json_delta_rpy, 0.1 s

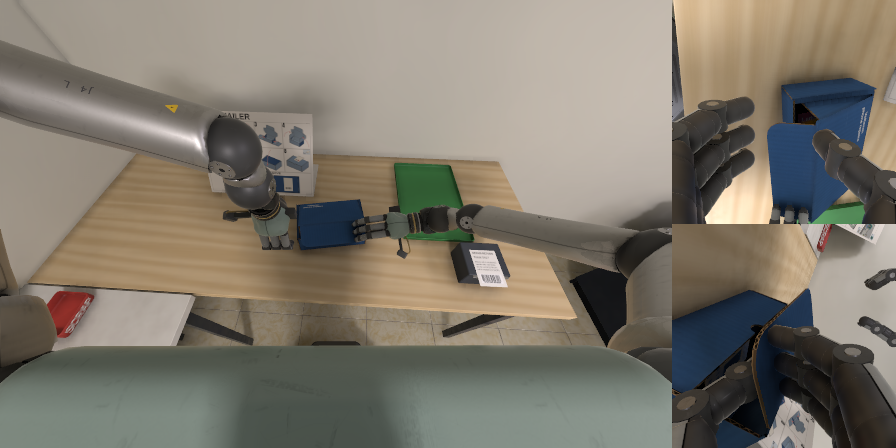R 482 -67 125, 0 96 -29, -37 26 89, 0, tips 0 -17 144, 23 -2 144, 0 0 145, -23 2 145. L 435 137 207, 24 1 -97, 97 0 24, 43, tips 0 31 145, 23 -30 146, 0 -30 146, -23 -30 147. Base. Head 0 56. Camera 127 -1 698, 56 0 -83, 0 -100 0

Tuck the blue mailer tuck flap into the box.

{"right": {"position": {"x": -13.9, "y": -2.5, "z": 3.4}, "rotation": {"roll": 0.5, "pitch": 0.0, "yaw": -2.6}, "thumb": {"thumb_x": 0.0, "thumb_y": 0.9, "thumb_z": -0.7}, "index": {"index_x": 0.0, "index_y": -0.8, "index_z": -1.2}}}
